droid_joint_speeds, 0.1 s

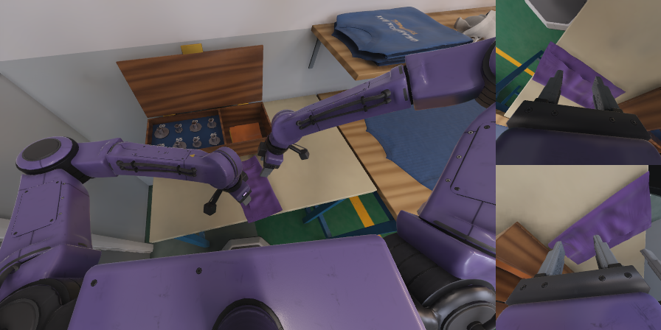R joints 137 25 35 123 -45 -43 -7, 407 -96 80, 2 19 -98, -98 19 1, 56. L joints 86 31 85 131 -73 -94 80, 309 2 78, 4 -16 -99, 76 64 -7, 57. Torso joints 699. Base. Head -6 60. Camera 116 -6 608, 50 -5 -87, -10 -100 0

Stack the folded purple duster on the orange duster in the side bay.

[-0.16, 0.27, 0.12, 0.10, -0.12, -0.15, -0.56, 0.40, -0.13, 0.09, 0.07, -0.04, -0.20, 0.07, -0.77, 0.40, 0.001, 0.000, 0.000, 0.00, 0.00, 0.00]
